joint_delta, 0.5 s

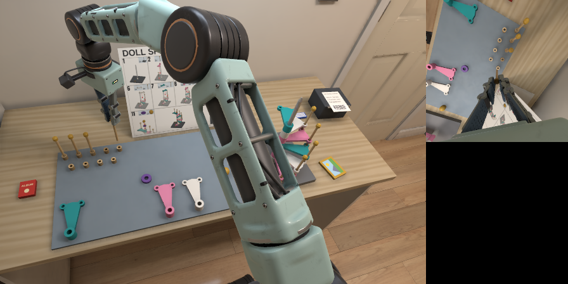R joints 5 56 27 62 -24 66 82, 665 95 176, 1 0 -100, 87 49 1, 13. Torso joints 366. Base. Camera 62 152 770, 52 -37 -77, -47 -88 10

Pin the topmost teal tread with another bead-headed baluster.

R668393534643509482387496 B500500500
